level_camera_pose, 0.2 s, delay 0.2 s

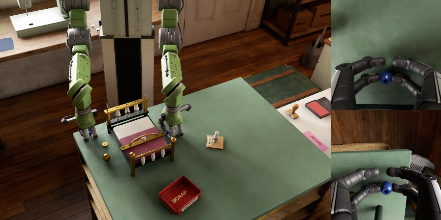R -292 1116 1003, 0 100 0, -46 0 89, 11, tips 18 -19 128, 18 9 127, -18 17 130, -18 -17 130. L 61 1115 1029, 0 100 0, 46 0 -89, 11, tips 18 18 129, 18 -8 127, -18 -17 130, -18 17 130. Base. Camera 1117, 2 69 73, 100 -3 0
R427779501500600500454500589011t500500500i500500500m500500500r500500500 L515779507500600500546500411011t500500500i500500500m500500500r500500500 B500500500

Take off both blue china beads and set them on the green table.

R427779501500600500454500589033t500489505i500518507m500510504r500490504 L515779507500600500546500411034t500512505i500482507m500491504r500509504
